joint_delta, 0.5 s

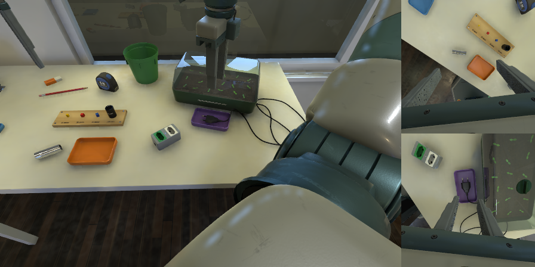R joints -6 119 11 128 115 -77 25, 398 -428 167, -1 0 -100, 25 -97 0, 42. L joints 99 2 -67 64 88 -115 64, 660 -35 252, 0 0 -100, 0 -100 0, 128. Torso joints 573. Camera 108 -58 494, 44 -47 -77, -73 -69 0

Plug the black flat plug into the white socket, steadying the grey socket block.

R343477504541354614434500 L500501501502501500502500
